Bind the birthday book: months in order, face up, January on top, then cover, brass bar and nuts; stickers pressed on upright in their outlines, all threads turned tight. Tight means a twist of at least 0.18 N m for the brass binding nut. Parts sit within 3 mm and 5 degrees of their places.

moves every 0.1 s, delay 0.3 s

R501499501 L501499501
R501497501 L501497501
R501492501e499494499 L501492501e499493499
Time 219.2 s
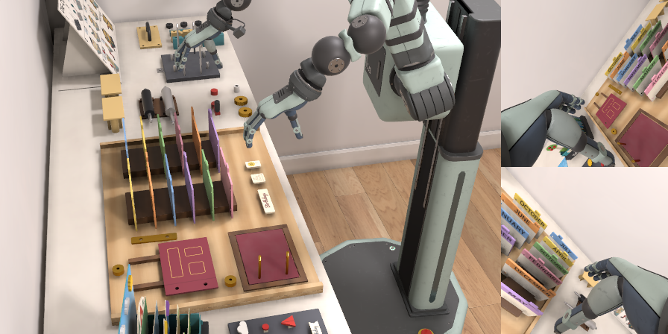C537 R472710628500600500401500488081t513490603i518589604m503590605r489590602e539640681 L515691524500600500599500511080t513510603i518411604m503411605r489410602e568629580

R501486500e498486499 L501485501e498486499
R502480500e499481499 L502479501e498480499
R502475501e500479499 L502475501e500479499
R501473501e501478499 L501473500e501478499
R501477501e499480499 L501477500e499480499
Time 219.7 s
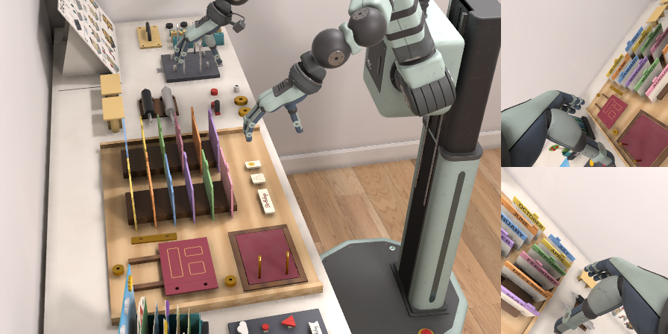C537 R472705628500600500401500488081t513490603i518589604m503590605r489590602e539634681 L515685524500600500599500511080t513510603i518411604m503411605r489410602e569623580

R501479500e499481499 L501479501e498480499
R501479500e498481499 L501480501e498480500
R501479501e499480499 L501479501e499480500
R501479501e499480499 L501479501e499480499
R501479501e499481499 L502479501e499480499
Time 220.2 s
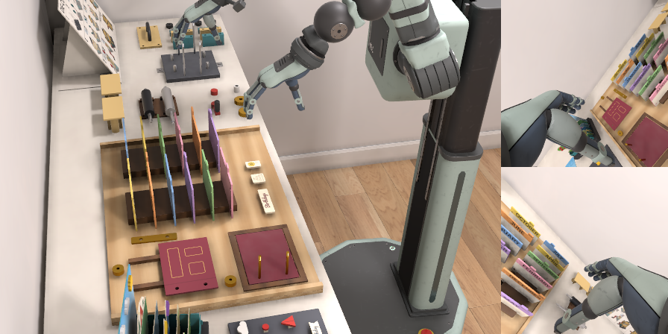C537 R472692628500600500401500488081t513490603i518589604m503590605r489590602e540623681 L515672524500600500599500511080t513510603i518411604m503411605r489410602e569612580

R501480501e498482500 L502480501e498481499
R501481501e498481500 L501480500e498481499
R501482501e498481499 L501482500e497481499
R502486501e497483499 L501486501e496482500
R502493500e497491499 L501492501e497490500
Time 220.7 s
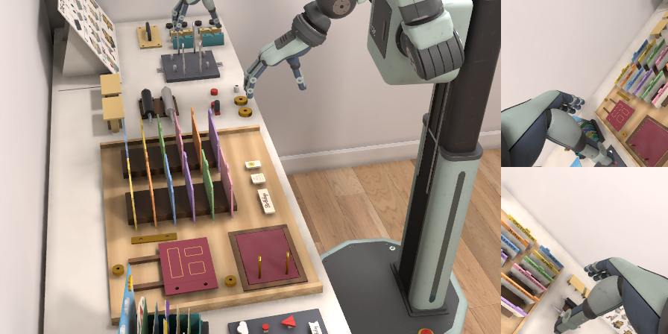C537 R472680628500600500401500488081t513490603i518589604m503590605r489590602e540611681 L515660524500600500599500511080t513510603i518411604m503411605r489410602e569600580

hold
hold
R501498501
hold
L502499501
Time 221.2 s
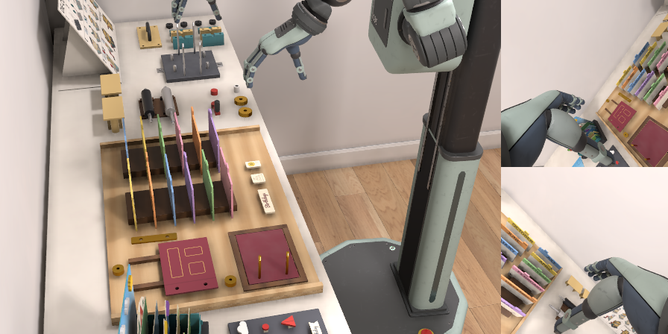C537 R472678628500600500401500488081t513490603i518589604m503590605r489590602e539607681 L515658524500600500599500511080t513510603i518411604m503411605r489410602e568596580

B501503502
B503510505
B505519510
B507527515
B509535520
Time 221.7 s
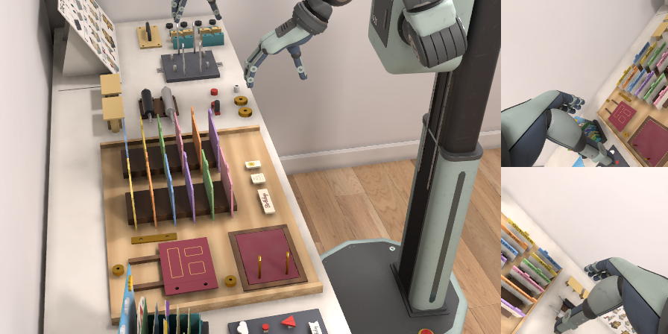C537 R472677626500600500401500487081t513490603i518589604m503590605r489590602e539607679 L516657522500600500599500512080t513510603i518411604m503411605r489410602e568596578

B511543524
B513549527
B514554530
B515557533
B515560534
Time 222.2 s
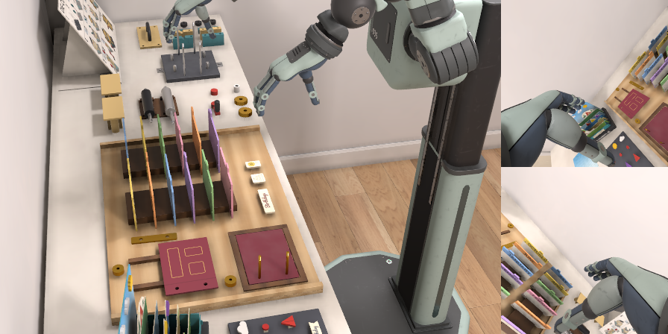C537 R469677594500600500402500480081t513490603i518589604m503590605r489590602e532607652 L521658494500600500598500520080t513510603i518411604m503411605r489410602e570596553

B515562534
B515562534
B515559534
B514556532
B514554530
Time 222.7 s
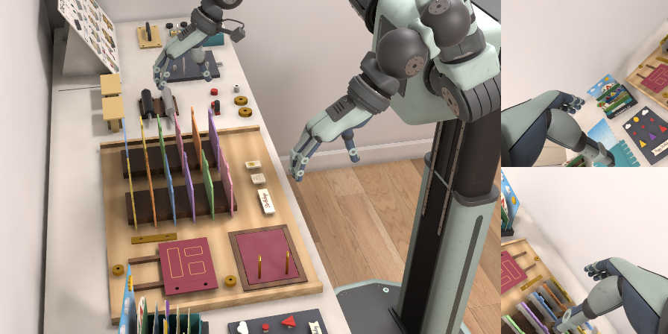C537 R472677537500600500406500466081t513490603i518589604m503590605r489590602e526607608 L537658444500600500594500533080t513510603i518411604m503411605r489410602e576596515

B513548527
B511542524
B509535520
B507527515
B505518510
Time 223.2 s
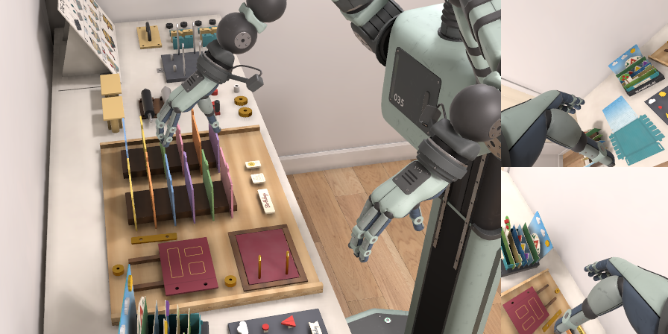C537 R478677498500600501410500457081t513490603i518589604m503590605r489590602e525607570 L552658412499600500591500542080t513510603i518411604m503411605r489410602e585596483

B503509505
hold
hold
hold
hold
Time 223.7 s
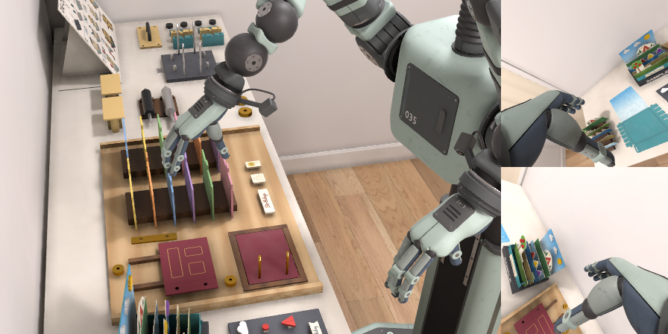C537 R481677485500600500411500454081t513490603i518589604m503590605r489590602e526607558 L558658402499600500589500545080t513510603i518411604m503411605r489410602e589596474

hold
hold
hold
hold
hold
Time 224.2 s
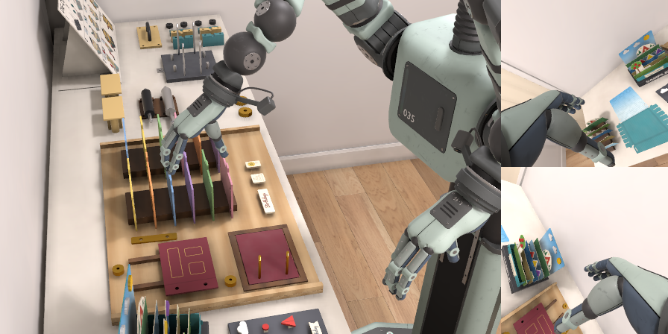C537 R481677485500600500411500454081t513490603i518589604m503590605r489590602e526607558 L558658402500600500589500545080t513510603i518411604m503411605r489410602e588596473

hold
Ri501500500r500493501
Rm501500500r500468497
Ri502500500m502500500r501447476
Rr502453458
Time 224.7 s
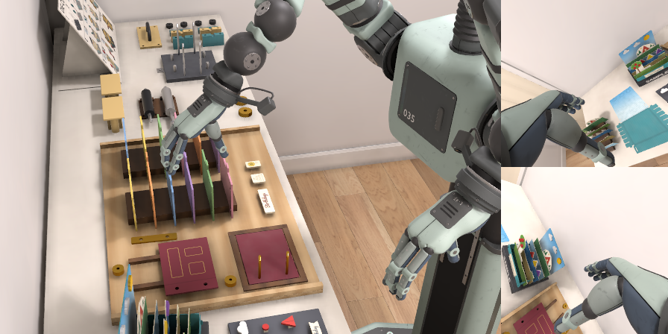C537 R481677485500600500411500454081t513490603i518589604m503590605r489589602e526607558 L558658402500600500589500545080t513510603i518411604m503411605r489410602e588596473

Rr502474460
hold
hold
Rr500500495
Lt504498501i500498499
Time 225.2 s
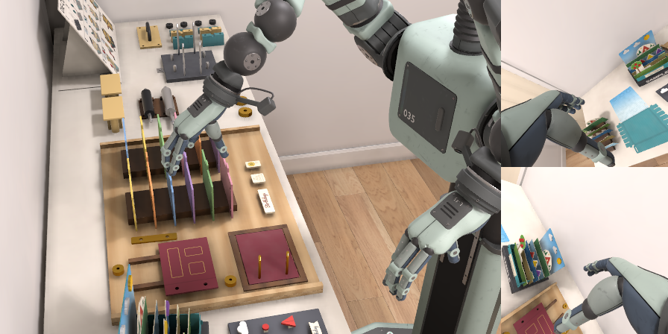C537 R481677485500600500411500454081t513490603i520589604m505590605r492533561e526607558 L558658402500600500589500545080t513510603i518411604m503411605r489410602e588596473

Lt528480501i501489495m500493499r500498499
Lt548454491i503481490m500482495r499490496
Lt546431474i504472480m500472490r497480490
Lt516423461m500473487r497477486
Lt489440466i502486487m500481488r497479485
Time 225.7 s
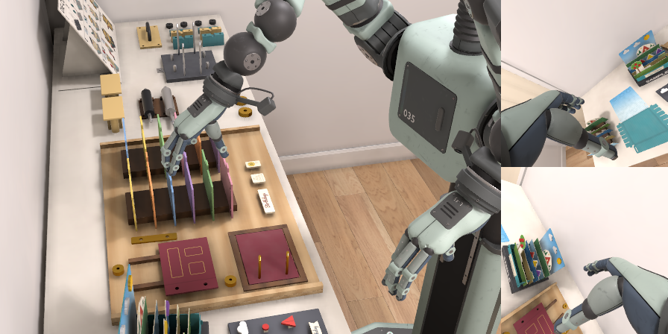C537 R481677485500600500411500454081t513489603i520589604m505590605r492533556e526607558 L558658402500600500589500545079t538495605i519403601m503404604r489407601e588596473

Li501494493r498487489
Lt489490496i500499499m500497497
Lt495503504i495518513m500518511r500505504
Lt494517510i492545522m500559513r502538518
Lt486528509i493565517m501583486r505575503
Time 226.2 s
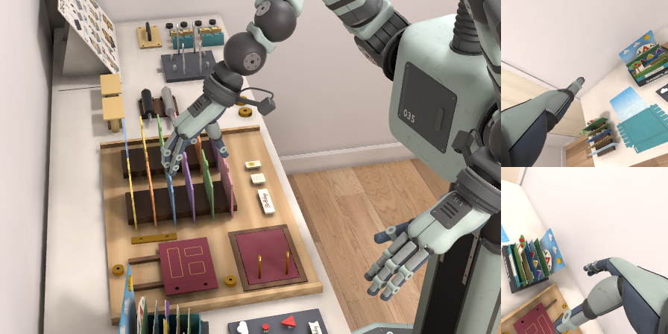C537 R481677485500600500411500454081t513489603i520589604m505590605r492533556e526607558 L558658402500600500589500545023t551415564i522384586m503375590r485380584e588596473

Lt476537502i498557506m502568463r505577472
Lt476533494m502534460r504550456
Lt483523495i501513498r502516465
Lt490512496i500503499r501502486
Lt495503497i500502499m500500498
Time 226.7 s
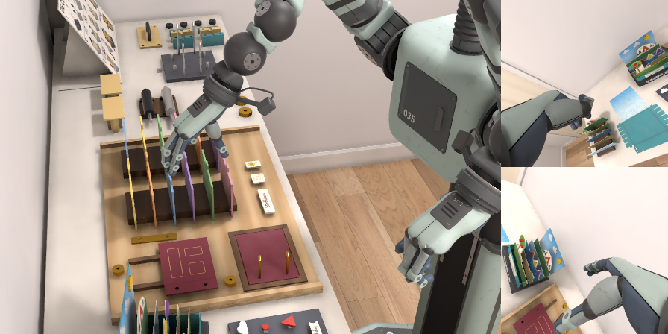C537 R481677485500600500411500454081t513489603i520589604m505590605r492533556e526607558 L558658402500600500589500545000t526455571i515456606m505463567r491465564e588596473

R501502508t500503501i500494501m500497500 L499504506501502500500t498502499i500504499m500500499
R502506520500502499500t500507501i500490501m500493500 L494512515502506501500t499501499i500501500
R502511533500503497500t500510501i500488501m500490500 L489520525502510502500t499501500
R502515544500504496500t500511500i500489500m500489500 L486527533503514503500i499500500
R501517551500505497500t500511500i500489500m500489500 L484531538504516503500
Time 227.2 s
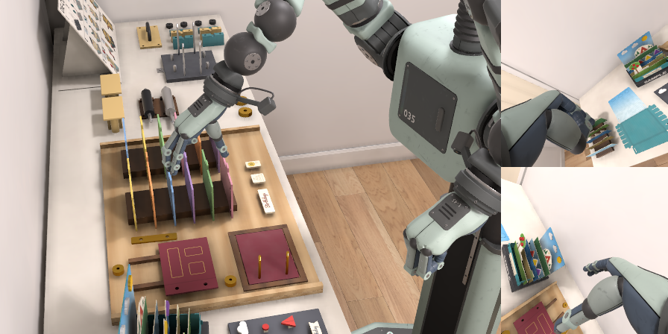C537 R481679489501600500411501455081t513492604i520583605m505587605r492533556e525607561 L557660405499600502591500542000t519463568i515460605m505464563r492466556e588596474

R502518551500505497500t500511500i500489500m500489500 L483532539505516503500e496503495
R503517550500504496500t500511500i500489500m500488500 L483533538505517503500e495503492
R503517550500504496500t500512500i500489500m500488500 L483533538505517503500e495504488
R503518549500505496500t500511500i500489500m500488500 L483533537505517503500e493505486
R503518549501505496500t500510500i500494500m500489500 L483533537504516503500e489508484
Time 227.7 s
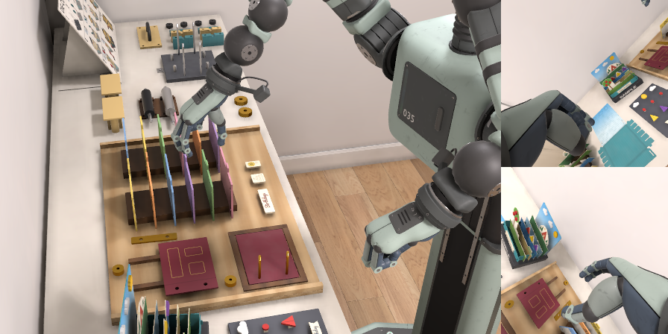C537 R482688514507600500408507463047t513509605i520566606m505570605r492533556e523609582 L547677424495599510599503514000t518463568i514459605m505464563r492466556e585598473

R503518551501505496500t500509500i500495500m500495500 L483534538504516503500e489510481
R502517550501505497500t500503500m500495500 L483533537505516503500e486514480
R503517550501504497500t500503500m500498500 L484533537505517503500e478520483
R503518550500504496500t500506499i500496499m500495499r500501499e509532544 L483533538505517503500
R503518550500505496500t500501500i500499500m500499500e509546546 L483533538505516503500
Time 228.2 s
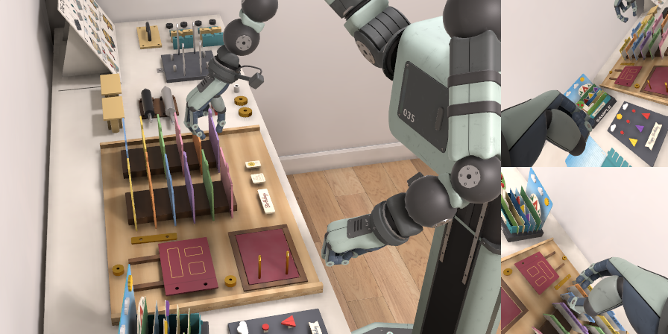C537 R483698541514599499405513471021t513522605i520555606m505557605r492533556e524618606 L537696445495598520598508483000t518463568i514459605m505464563r492466556e579602464

R502518550500505497500t500501500e510560545 L483533538504516503500
R500515544i500502500e512560536 L485529534504515503500e481526487
R499512535500502500500i500501500e511552524 L489523526503512503500e488520485
R500509527e509546515 L492518519503509503500
R500508523 L493517517503508502500
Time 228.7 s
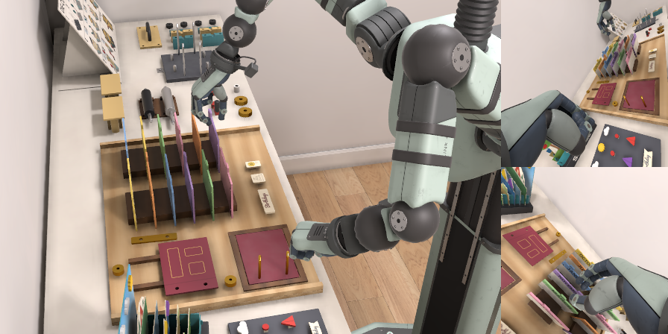C537 R483708568520598497404518478017t513524604i520554605m505554605r492534555e530645630 L527713466498596529588515455000t518463568i514459605m505464563r492466556e566616458

R499507520500501501500e509527507 L494515515502507501500e491512500
R498504516e510513506 L496510511501505501500e492513500
R499504517500501501500e510508507 L498508507501503501500
R499502515500501502500e509506505 L498508506501503501500
R499502511 L498508505501503501500
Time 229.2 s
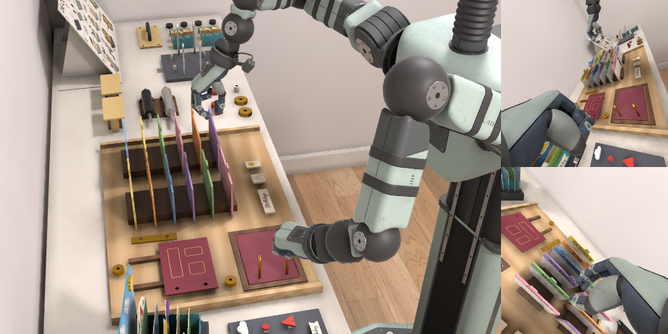C537 R482712579519598496404517479018t513524604i520555605m505554605r492534555e536664636 L523722475500594533580520444000t518463568i514459605m505464563r492466556e561625456

R499503510500500501500 L499508505501503501500
R498503511500500501500 L499508506501503500500
R498503511500500502500 L498508506501503500500
R496505518499500503500e514507506 L498512506501504501500
R491510532498500505500e524510509 L498520507501505501500
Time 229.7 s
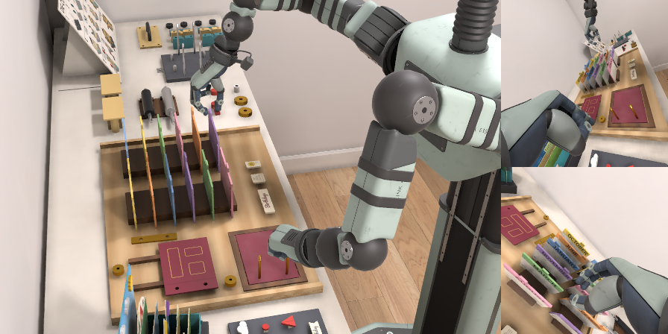C537 R480714587516599495403515480018t513524604i520555605m505554605r492534555e541668639 L521727478501594535576522439000t518463568i514459605m505464563r492466556e558630455

R488513544498500507500e529514509 L499527506502505500500
R486514549498500508500 L500531504502505500500
R486515547498500508500 L500531501501504501500
R486517544498499508500 L501528499501503501500
R489521537498499507500 L501522499501502500500
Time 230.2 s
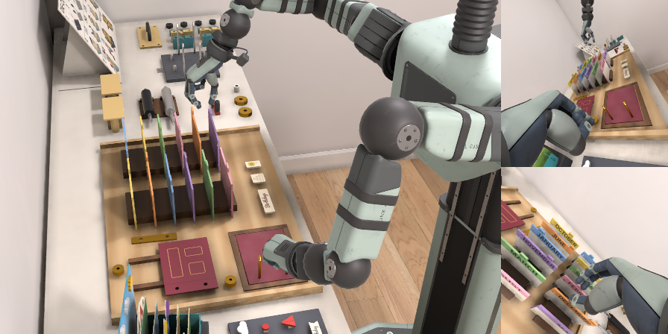C537 R474720605507599492402505480018t513524604i520555605m505554605r492534555e553674642 L519739482504593537571524433000t518463568i514459605m505464563r492466556e554643453

R494524525499500505500
R497526515500500504500 L502502499
R499525507500500503500
R501519502
R502509499500500501500
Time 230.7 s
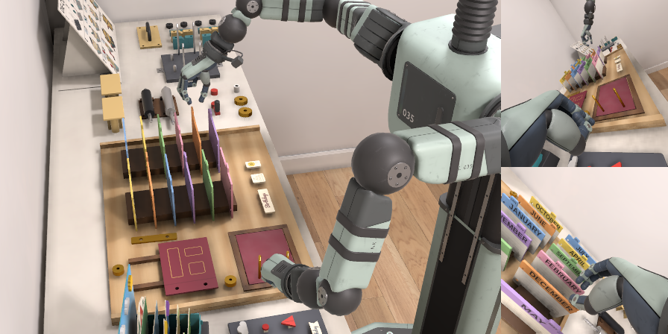C537 R467732622496599489402494479018t513524604i520555605m505554605r492534555e560679643 L519748482504592538568525431000t518463568i514459605m505464563r492466556e553652450

hold
L501499500
hold
hold
hold
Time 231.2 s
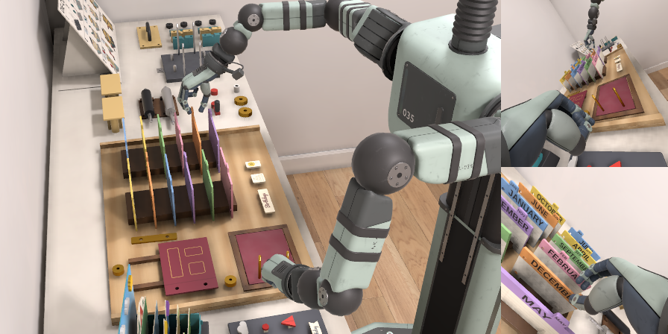C537 R467738623494599489403492479018t513524604i520555605m505554605r492534555e560681643 L519748482504593538569525432000t518463568i514459605m505464563r492466556e553652450

R502498499 L502499499
R502497499
R502498499
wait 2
R500506497499500501500
R499514495499499501500
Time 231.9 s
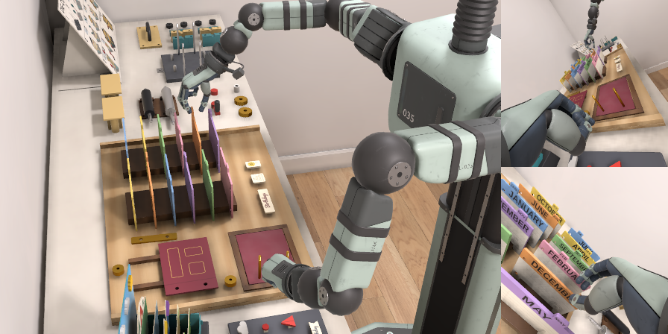C537 R467737622494599489403492479018t513524604i520555605m505554605r492534555e561681643 L519748481504593538569525431000t518463568i514459605m505464563r492466556e553652450

R500517496
R501516498
R502509500
R502502500
L502499500
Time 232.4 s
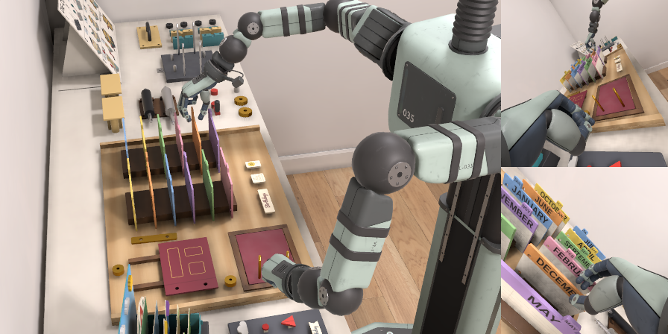C537 R467745621494599488403491478018t513524604i520555605m505554605r492534555e560682642 L519748481504593538569525432000t518463568i514459605m505464563r492466556e553652450

Rt500502500i500498500m500498500
Rt500505500i500495500m500495500
Ri500495500m500495500
Rt500505500i500494500m500495500
Rt500505500i500494500m500495500
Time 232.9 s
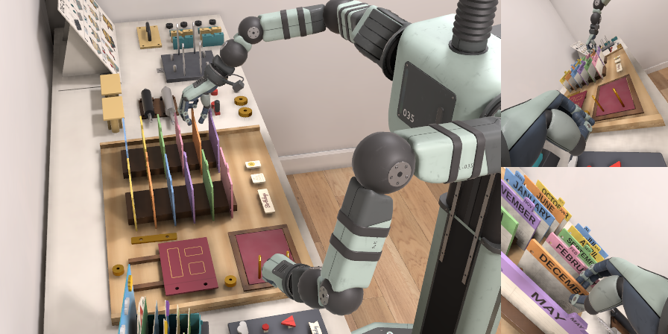C537 R467745621494599488403491478014t513526605i520553606m505553605r492534555e560682642 L519748482504593538569525432000t518463568i514459605m505464563r492466556e553652450

Rt500505500i500494500m500495500
Rt500505500i500494500m500494500
Rt500501499i500498499m500499499
Rt500506497i499497498m500498498
Rt501511496i498495497m500496497r500500498
